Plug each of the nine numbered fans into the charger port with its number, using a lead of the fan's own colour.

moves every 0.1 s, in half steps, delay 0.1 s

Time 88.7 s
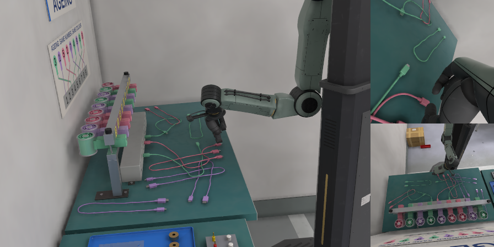C522 R522668622524597502489501599011t522535629i523578630m508552589r487548579e600623598

B531500500
B541500500
B549500500
B553500500
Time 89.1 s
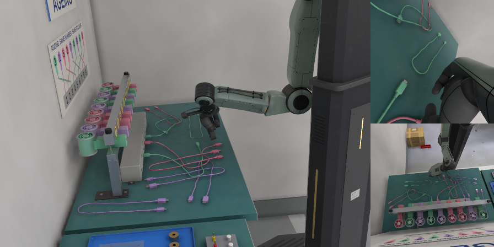C522 R515668633524597502489500599011t522535629i523578630m508552589r487548579e593623608

B555500500
B555500500
B552500500
B546500501
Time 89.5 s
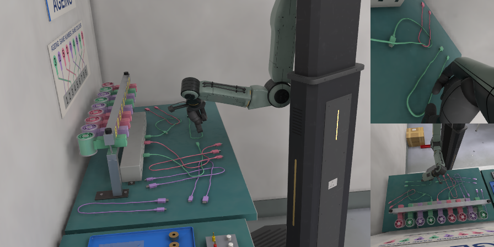C522 R502668653525597502489501599011t522535629i523578630m508552589r487548579e580623628

B538500501
B528500500
B516500500
hold
